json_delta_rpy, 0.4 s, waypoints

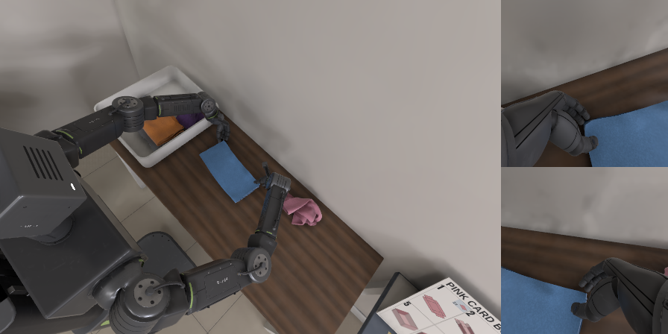R 615 -109 842, -31 55 -78, 86 -19 -47, 27, tips 12 20 105, 18 60 106, 3 60 105, -11 60 102, -24 62 92. L 639 147 841, -40 -47 -79, -89 -1 46, 29, tips 12 -19 104, 18 -60 105, 3 -60 105, -11 -60 102, -23 -62 92. Base. Camera 188 -304 1828, 40 24 -89, 70 -70 13

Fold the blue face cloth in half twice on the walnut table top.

{"right": {"position": {"x": -0.7, "y": -3.6, "z": 34.3}, "rotation": {"roll": -3.0, "pitch": -6.6, "yaw": 2.0}, "grip": 0.41, "thumb": {"thumb_x": -0.1, "thumb_y": -3.8, "thumb_z": 0.0}, "index": {"index_x": 0.0, "index_y": 2.2, "index_z": 0.0}, "middle": {"middle_x": 0.0, "middle_y": 2.5, "middle_z": 0.0}, "ring": {"ring_x": 0.0, "ring_y": 2.2, "ring_z": 0.0}, "little": {"little_x": 1.0, "little_y": 2.5, "little_z": 0.0}}, "left": {"position": {"x": -0.6, "y": 14.1, "z": 35.7}, "rotation": {"roll": 5.1, "pitch": -8.7, "yaw": -2.4}, "grip": 0.42, "thumb": {"thumb_x": 0.0, "thumb_y": 2.5, "thumb_z": 0.0}, "index": {"index_x": 0.0, "index_y": -2.6, "index_z": 0.0}, "middle": {"middle_x": 0.0, "middle_y": -2.4, "middle_z": 0.0}, "ring": {"ring_x": 0.0, "ring_y": -2.0, "ring_z": 0.0}, "little": {"little_x": 0.0, "little_y": -2.3, "little_z": 0.0}}, "base": {"forward": 0.0, "left": -0.1, "turn_left": 0.0}}
